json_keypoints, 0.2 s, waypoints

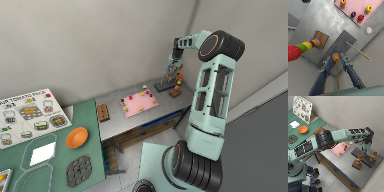R 678 4 158, 9 -1 -100, 10 100 0, 34. Camera -5 145 716, 60 8 -79, 14 -99 0
{"arm": {"points": [667.7, 5.3, 277.2, 675.4, -22.5, 157.7, 680.8, 31.1, 157.7]}}

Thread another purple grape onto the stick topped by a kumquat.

{"arm": {"points": [640.0, 11.9, 279.2, 644.0, -16.7, 159.7, 656.2, 35.7, 159.7]}}
